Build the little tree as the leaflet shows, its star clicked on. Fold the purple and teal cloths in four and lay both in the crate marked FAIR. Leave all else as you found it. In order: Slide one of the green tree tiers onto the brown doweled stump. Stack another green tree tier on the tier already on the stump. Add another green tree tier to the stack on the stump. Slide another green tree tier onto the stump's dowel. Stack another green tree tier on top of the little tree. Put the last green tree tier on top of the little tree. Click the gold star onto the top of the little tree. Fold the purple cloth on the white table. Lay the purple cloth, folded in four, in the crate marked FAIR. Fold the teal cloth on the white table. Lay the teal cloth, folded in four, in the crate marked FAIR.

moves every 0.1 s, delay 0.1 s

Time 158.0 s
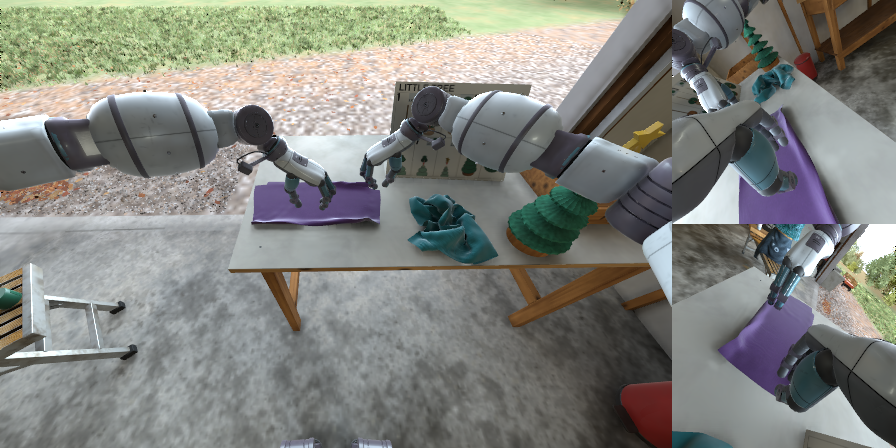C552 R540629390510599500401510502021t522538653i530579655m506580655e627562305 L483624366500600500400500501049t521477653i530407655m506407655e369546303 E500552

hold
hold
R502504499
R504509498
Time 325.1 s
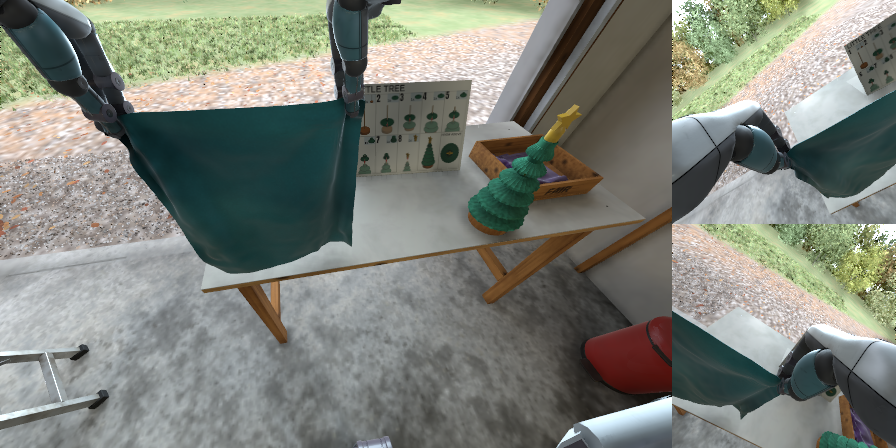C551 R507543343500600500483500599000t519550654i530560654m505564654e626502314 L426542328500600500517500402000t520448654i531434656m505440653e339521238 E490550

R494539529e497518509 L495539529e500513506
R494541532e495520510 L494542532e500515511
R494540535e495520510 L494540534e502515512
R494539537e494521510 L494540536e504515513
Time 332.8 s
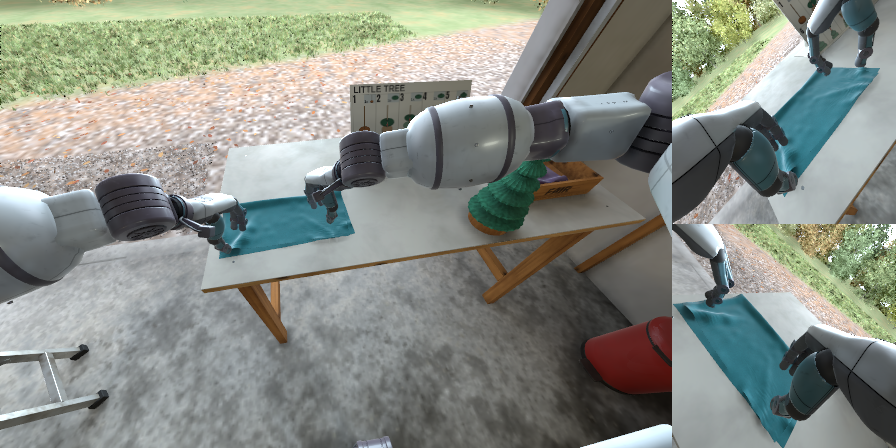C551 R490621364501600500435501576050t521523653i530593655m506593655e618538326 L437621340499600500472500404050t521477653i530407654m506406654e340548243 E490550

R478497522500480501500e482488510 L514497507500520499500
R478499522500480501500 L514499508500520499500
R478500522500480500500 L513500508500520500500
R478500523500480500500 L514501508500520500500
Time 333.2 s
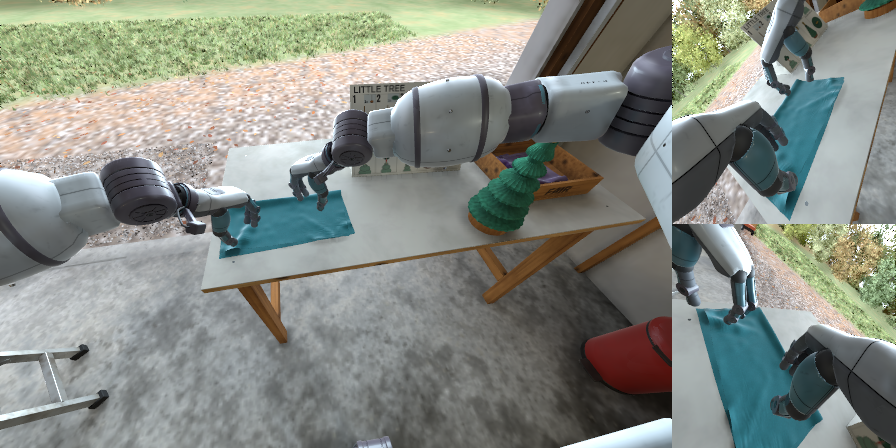C551 R483620372501600500418501557050t521523653i530593655m506593655e610533330 L442620343500600500449500414050t521477653i530407654m506406654e341547247 E490550

R478500523501480501500 L514501508500520500500
R478500523501480501500 L514500508500520499500e507494517
R478501521501480501500 L514500507500520500500
R478501518500480501500 L515501507500520500500
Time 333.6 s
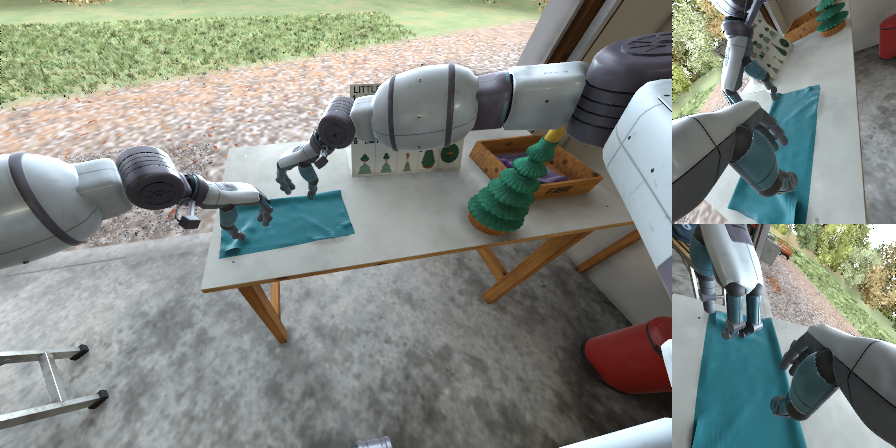C551 R474620381501600500405500532050t521523653i530593655m506593655e600534335 L448620346500600501427500432050t521477653i530407654m506406654e344545254 E490550

R479503514500480501500 L516503507499520500500
R479503510500480500500e474520508 L518504507499520500500
R478505504501480500500e472518508 L519505506500520500500
R478505500501481500500e472517507 L520506505500519500500
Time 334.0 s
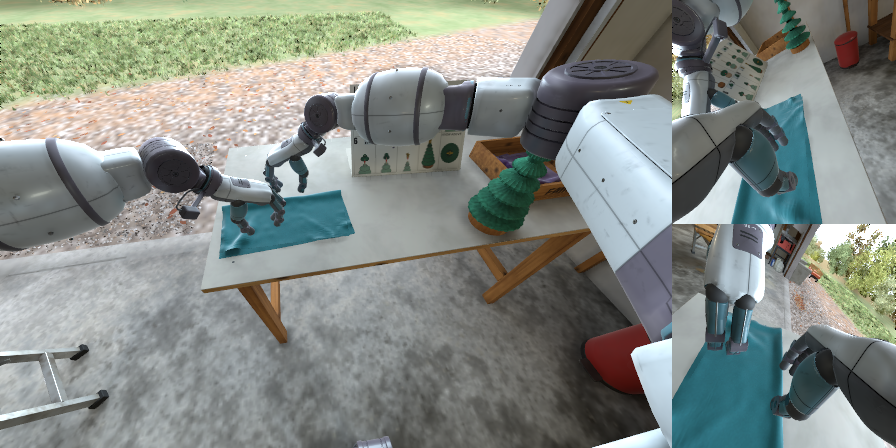C551 R465621385500600500400500505050t521523653i530593655m506593655e589543338 L455622348500600500411500455050t521477653i530407654m506406654e349547263 E490550

R481507497501483500500e475517505 L519505504500517500500
R484504497501485500500e478513504 L517504504500515500500
R487504497500488500500e481510503 L513504503500512500500
R490504498500491500500e486508502 L509504501500509500500
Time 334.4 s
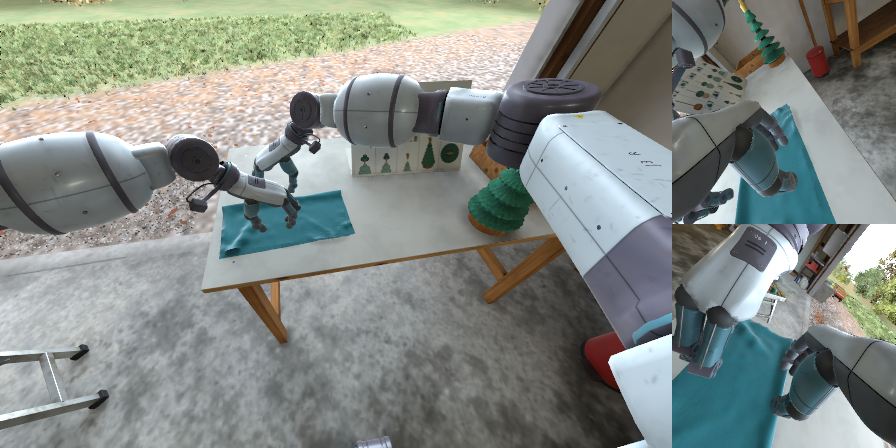C551 R457624384500600500402500481050t521523653i530593655m506593655e580549340 L462624350500600500403500476050t521477653i530407654m506406654e354550271 E490550

Re493502501 L504501501500505500500
R498500499
R500499500500500500500
hold
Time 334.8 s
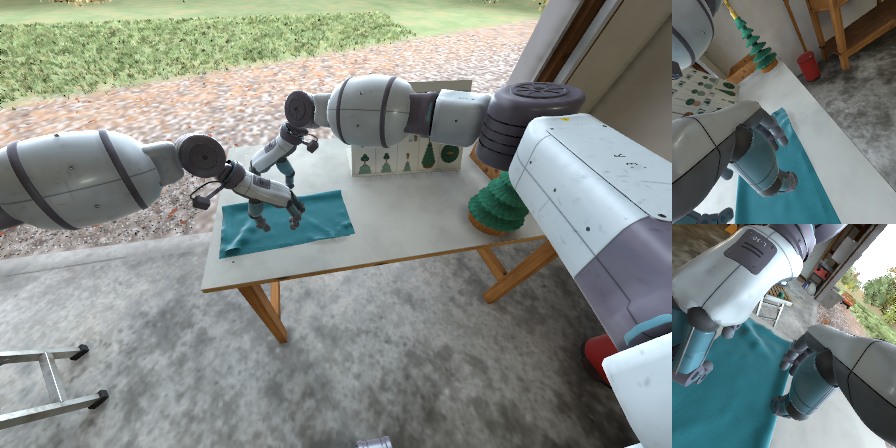C551 R457624384500600500402500479050t521523653i530593655m506593655e578549340 L463624350500600500402500479050t521477653i530407654m506406654e355550272 E490550

hold
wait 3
L499500500
hold
hold
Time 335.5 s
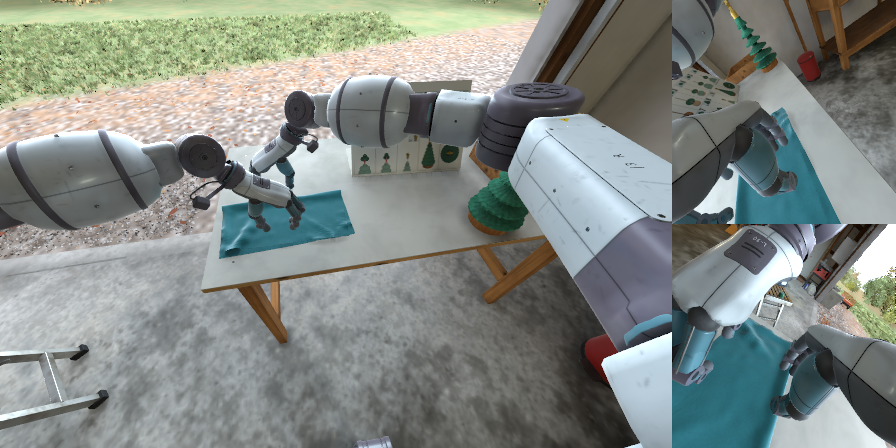C551 R457624384500600500402500479050t521523653i530593655m506593655e578549340 L463624350500600500402500479050t521477653i530407654m506406654e355550272 E490550

hold
R501507501 L501506502
R503515503 L502513503
R504525504 L503522504500500499500
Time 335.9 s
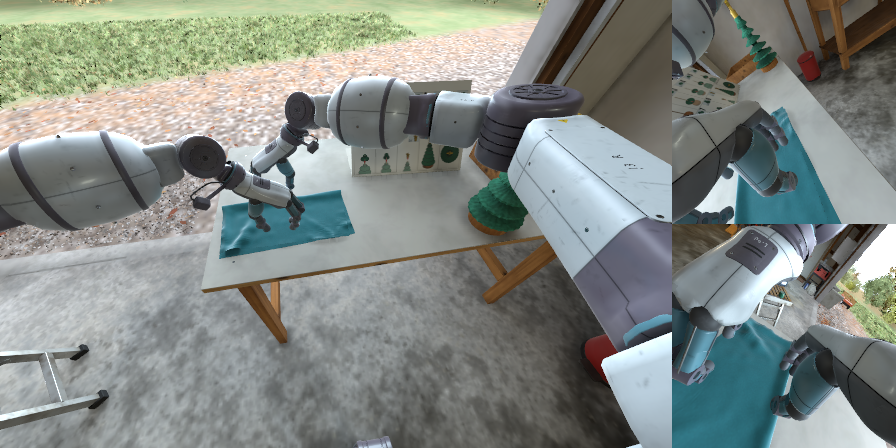C551 R457627384500600500402500479050t521523653i530593655m506593655e577551340 L463626351500600500402500479050t521477653i530407654m506406654e356552273 E490550

R504528504500500501500 L503526505
R503528502e499515498 L503525504e505510505
R502522502 L502521503
R501515501 L501514501
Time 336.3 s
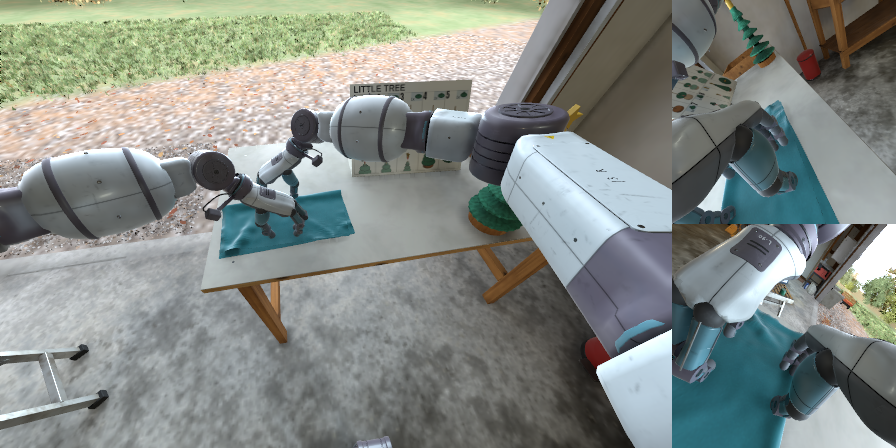C551 R458638385499600500402499479050t521523653i530593655m506593655e577557339 L465636352501600500402501479050t521477653i530407654m506406654e358556274 E490550

R500510500 L500510500
R500507500m500501500
hold
Li500500501
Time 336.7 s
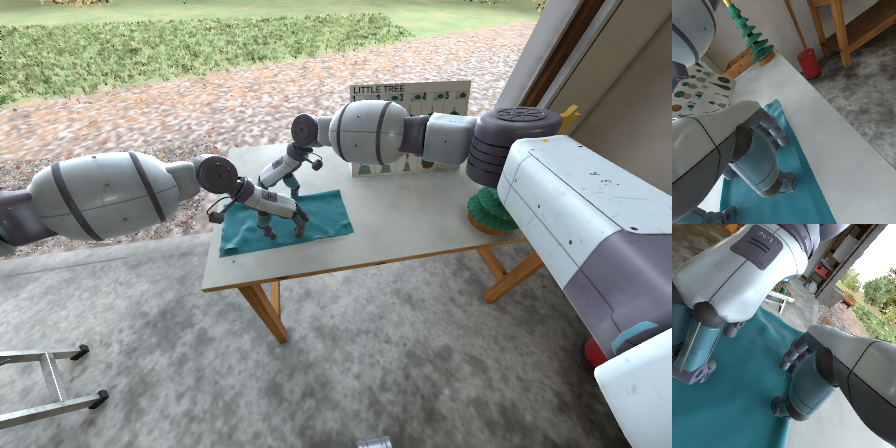C550 R458638386500600501402500479050t521523653i530593655m506593655e576558340 L465637353501600501402501479050t521478653i530407654m506406654e358557275 E490550

hold
hold
Rt501503501i500496500m500496500 L499508500t500496500i500502500m500503500
Rt501505500i500494500m500494500 Lt500495500i500505500m500504500
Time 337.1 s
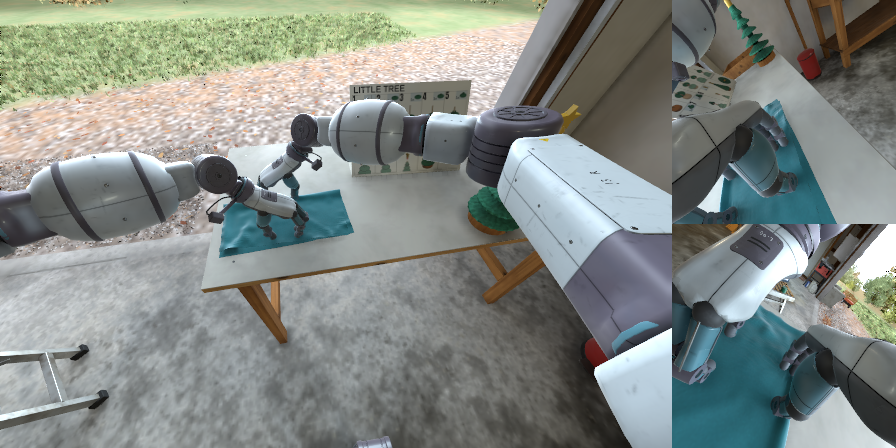C550 R458638386500600501402501479049t521523653i530592655m506592655e576558340 L465636353501600501402502479050t521478653i529408655m506407654e358557275 E490550

Ri500494500 Lm500504500
Rt501506500i500494500m500494500 Lt501495500i500505500m500504500
Ri500494500m500494500 Lt501495500i501500500m500504500
Ri500494500m500494500 Lm500504500
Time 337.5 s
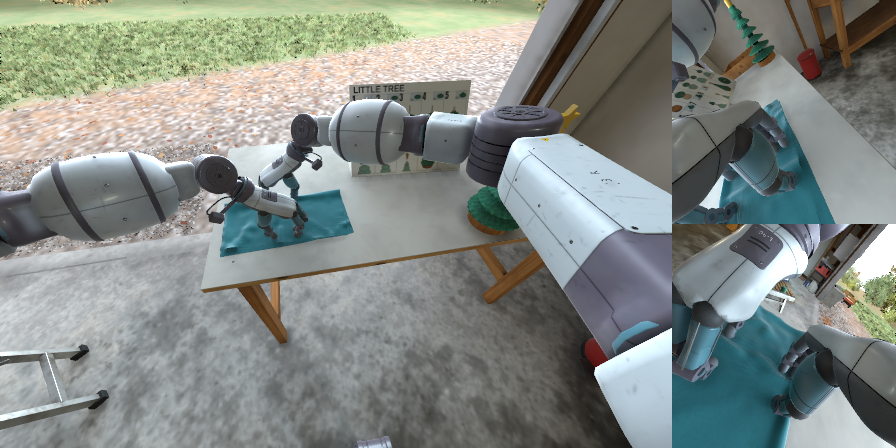C550 R458638386501600501402501479039t521525654i530584655m506584655e576558340 L465636353501600501402501479043t521475653i530410655m506413654e358557275 E490550

Rt500506500i500494500m500494500 Lt501495500m500504500
Rt500507500i500494500m500494500 Lt500495500m500504500
Rt500508500i500494500m500494500 Lt500495500m500504500
Rt501509500i500494500m500494500 Lt500494500m500504500
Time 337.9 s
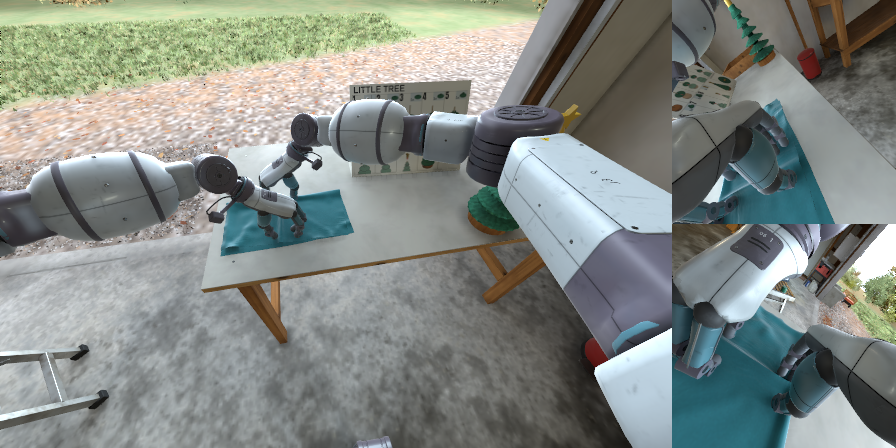C550 R458638386501600501402501479030t521527654i530576655m506577655e576557340 L465636353501600501402501479039t521473654i530409655m506418654e358557275 E490550

Rt501510499i500494499m500494499 Lt500494500m500504500
Rt501510499i500493499m500494499 Lt501493499m500504500
Rt501510499i500494500m500495500 Lt501492499m500504500
Rm500495500 Lm500504500
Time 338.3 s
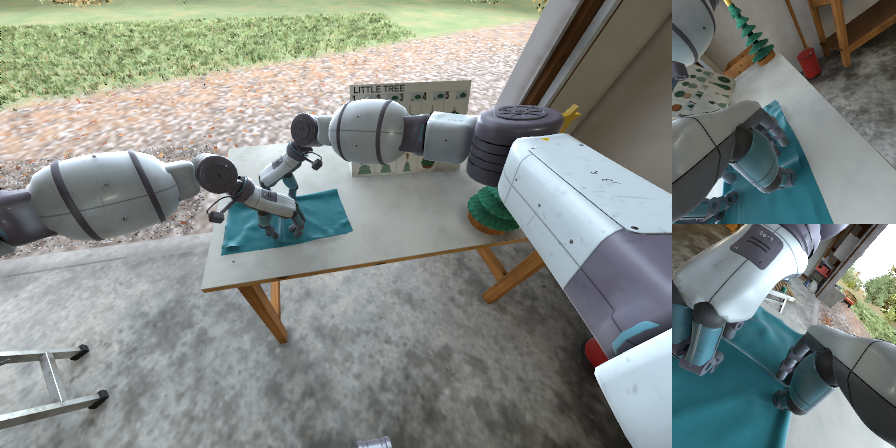C550 R458638386501600501402501479014t521534654i530568655m506569655e576557340 L465636353501600501402501479031t521468653i530409655m506424654e358557275 E490550

Rt500509499i500495500m500495500 Lm500505500
Rt500503500i500494500m500495500 Lt500496500m500505500
Rt500502499i500494499m500495500 Lt500495500m500505500
Rt500505499i500498499m500499499 Lm500505500
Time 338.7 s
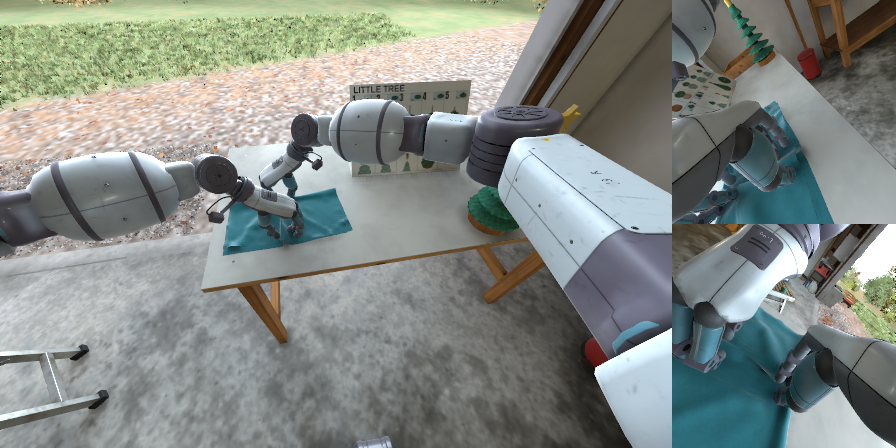C550 R458638386500600501402501479007t521535654i530562654m506563655e576558340 L465636353501600501402501479027t521466654i530409655m506430654e358557275 E490550

Rt502519496i499492497m500496498 Lt500494500m500505500
Rt503531490i499485493m501493496 Lt500494500m500505500
Rt504536486i499480490m501490495 Lt500493499m500505500
Rt504533486i498479490m501491495 Lt500492499m500506500
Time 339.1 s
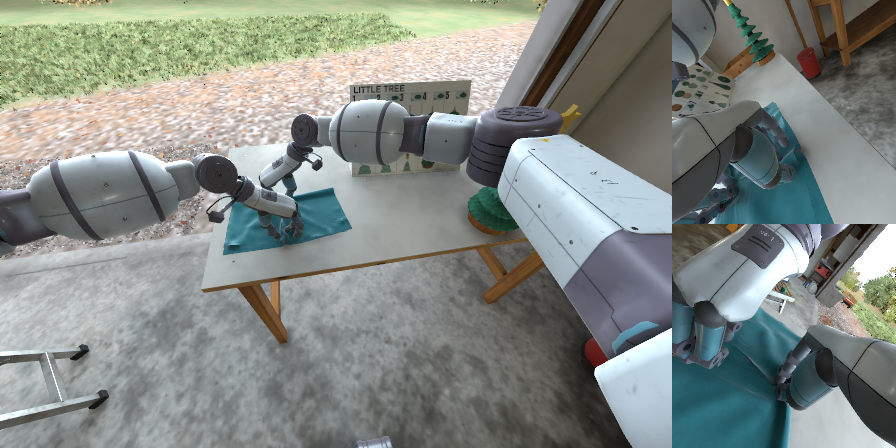C550 R458638385500600500402500479000t521544652i531560654m506560653e576558340 L464636353500600501402500479022t521465654i530409655m506434655e358556275 E490550

Lt500492499
Rt505533487i499478490m500492496 Lt501493500i500499500
Rt505534486i499478489m500492496 Lm500500499
Rm501491496 Lt501493499
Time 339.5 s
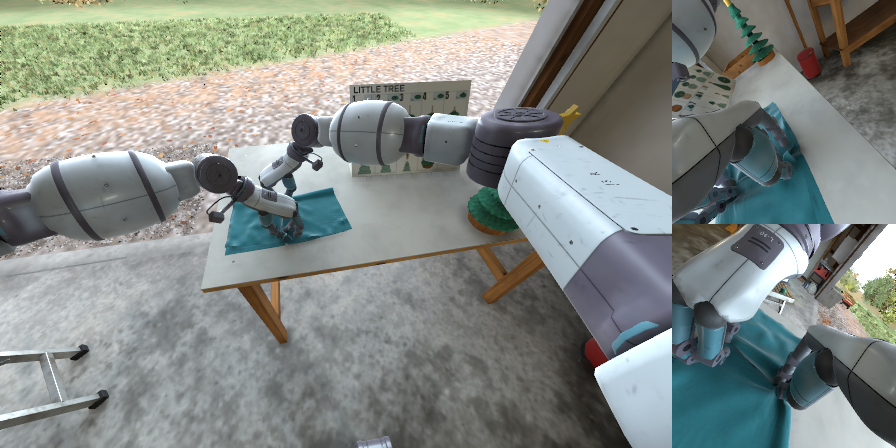C550 R458638385499600500402499479000t520544653i529559654m505559652e576558340 L464636353500600501402501479016t521460654i530410654m505437655e358557275 E490550

Rt505535485i499478489m501491496 Lt501492499
Lt501492499
Lt501492499
Lt501491499
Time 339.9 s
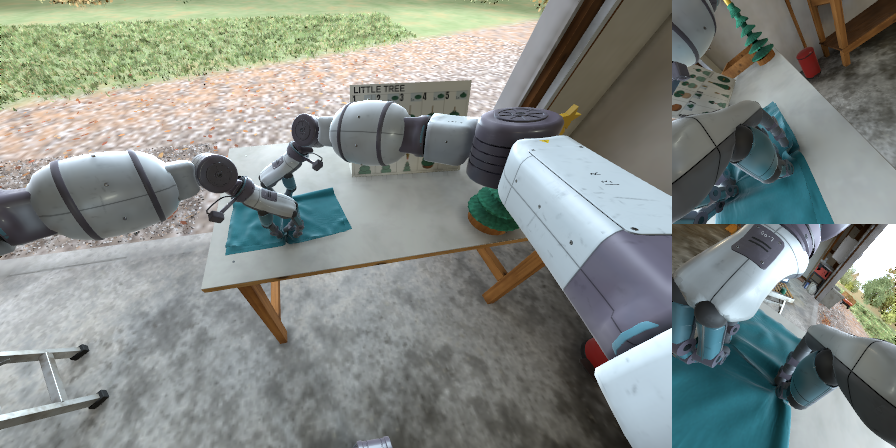C550 R458638385499600500402499479000t520544653i530559654m504558653e577558340 L464636353500600501402500479014t520457654i530410654m505436655e358556275 E490550

Lt501491499
Lt501491499
Lt501491499
Lt501490497i500503500m501503499
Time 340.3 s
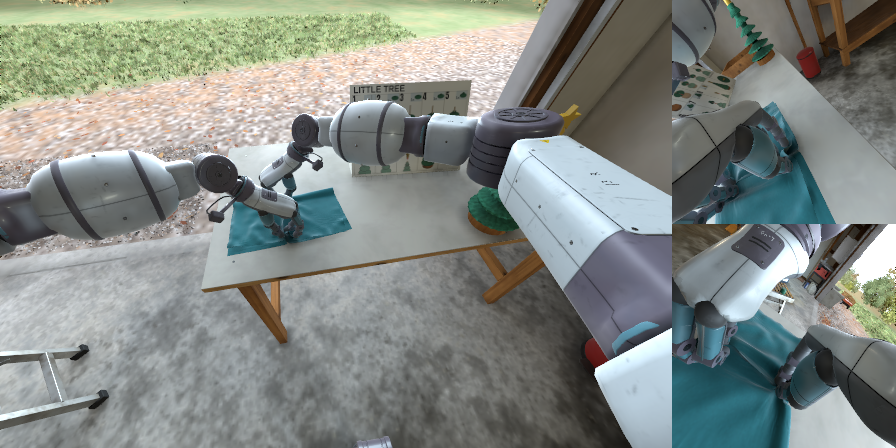C550 R458638385499600500402499479000t520544653i530559654m504558653e576558340 L464636353500600501402500479009t520453655i530410654m505436655e358556275 E490550

Lt503478492i500512498m501507497
Lt505466484i499520495m501512494
Lt505464483i499519494m501514493
hold
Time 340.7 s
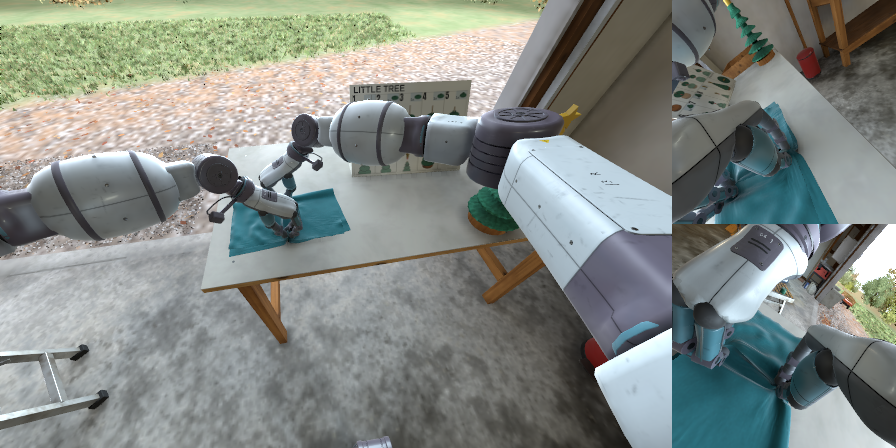C550 R458638385499600500402499479000t520544653i530559654m504558653e576558340 L465637353501600501402501479000t524443651i529422652m505436654e358557275 E490550

R501504501 L499504499t502471486i500510497
R501499501 L499500499
R501492501 L500492499i500511497
R501483501 L500483499t502472486
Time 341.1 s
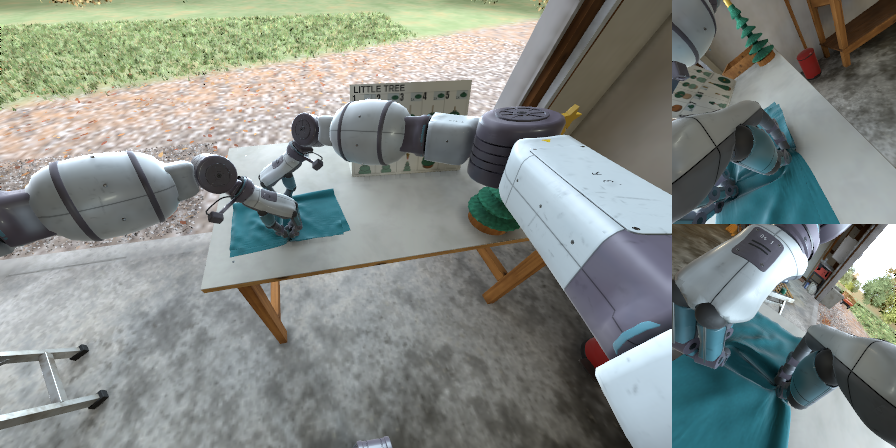C551 R458637385500600500402500479000t520546652i530559654m504558653e577557339 L465635352501600501402501479000t524441651i529421652m504436655e358556274 E490550

R500476501e503485501 L500476499i500513496m503514493e497487499
R500473501e503483502 L500475498e499486500
R500477500e502486501 L501478498m502515493e498488500
R500483501e502491501 L500484498
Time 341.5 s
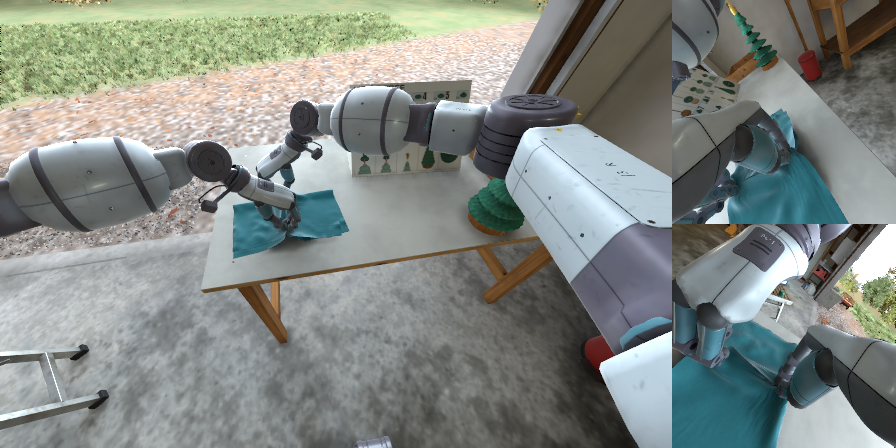C551 R458627385499600500402499479000t520546652i530559654m504557653e578552340 L465626353501600501402501479000t525440651i529421653m505437655e357552274 E490550

R500489502e500494501 L500489499
L500495499t501472486
hold
hold
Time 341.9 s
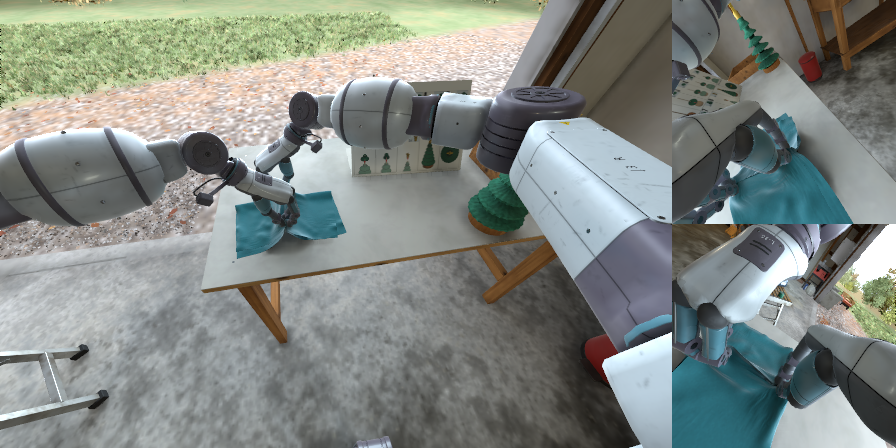C551 R458625385499600500402499479000t520546652i530559654m504557653e579551340 L464624353501600501402501479000t525440651i529420653m504438655e356550274 E490550

R500499501 Li500515496
R501498501 L501498498
R504492500 L504492499i500515495
R508483500 L509484499t501472486
R512473501 L514475499
R516465500e516480498 L517468499e506484510
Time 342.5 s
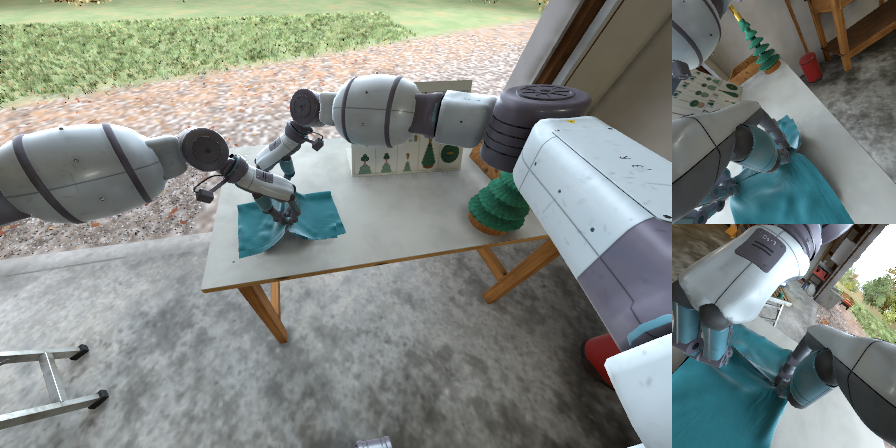C551 R460621385499600500402499479000t520546652i530559654m504557653e582548339 L467619352501600501402501479000t525440651i529420653m504438655e357549275 E490550

R520458499e520475497 L521460499t501472485e508479512
R524452499500500499500e523473495 L524454499e510476514
R526450499e523475494 L527452499e512476516
R528449499e524476493 L529452500e514476517
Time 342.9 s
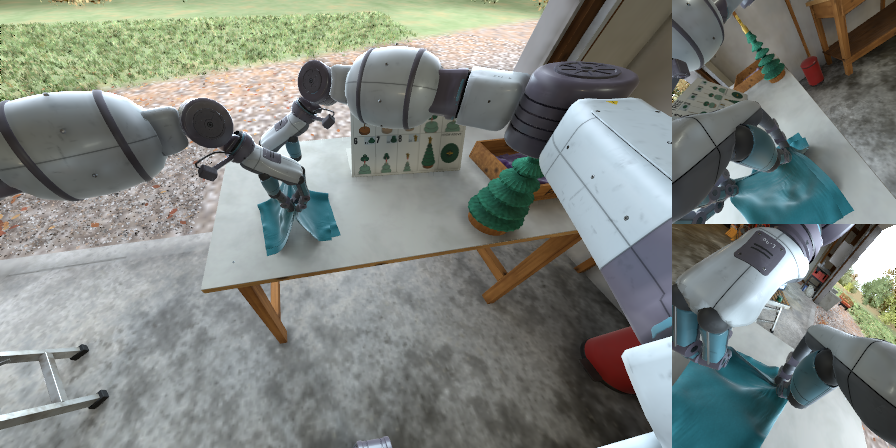C551 R470602384500600500402500479000t520546652i530559654m504557653e591538338 L476601353501600501402501479000t525439651i529420653m504438655e361540281 E490550

R530451500500499500500e525477492 L531454500499499501500e515476517
R532452500e524478491 L533455500e518476519
R535455500500498499500e524481490 L535457500500498500500e520475519
R536456499e524482489 L537457500e522475519
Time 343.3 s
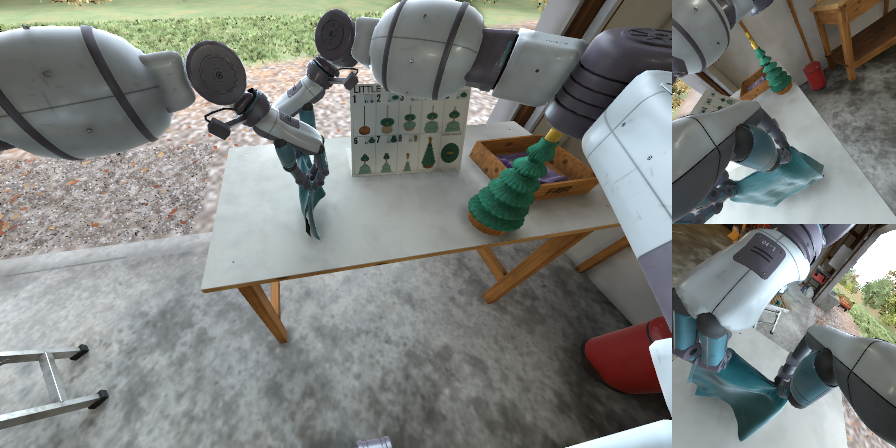C551 R482583384500600501402500478000t520547652i530559654m504557653e601530334 L489582353500600500402500478000t525439651i529420653m504438655e368530288 E490550

R537456499500498500500e524483488 L538458499500498500500e525474520
R537456499499498500500e523483488 L539458499500498500500e526472518
R538458499499497500500e521484488 L539459499500498500500
R538457499 L539459499500498499500
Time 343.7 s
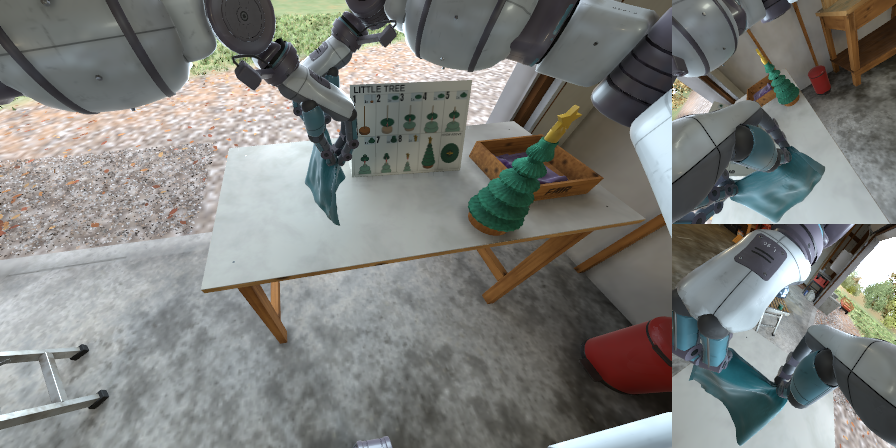C551 R496566383500600500403500475000t520547652i530559654m504557653e610523329 L505566352500600500403500475000t525439651i529420653m504438655e378518296 E490550

R538456500500498499500 L539458500500498499500
R537457500500498499500 L539458500500497500500
R537457499500497499500e515484488 L538458500e533469513
R538457499e515483487 L538459499501498500500e533469511
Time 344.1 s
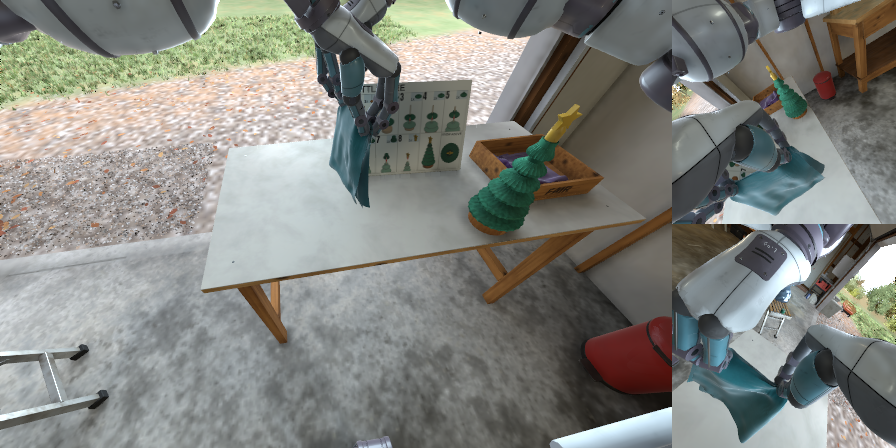C551 R511549383500600500404500472000t520547652i530559654m504558653e618518324 L520549352500600499404499472000t525439651i529420653m504438655e391508302 E490550

R538456499500498500500e513483488 L539458499501498499500e532471509
R537457499500498500500e512486489 L539458499500498499500e535474509
R537458500500498499500e510485490 L539458500500498500500e537472507
R537458500500498499500e508485491 L539458500500498500500e538471505
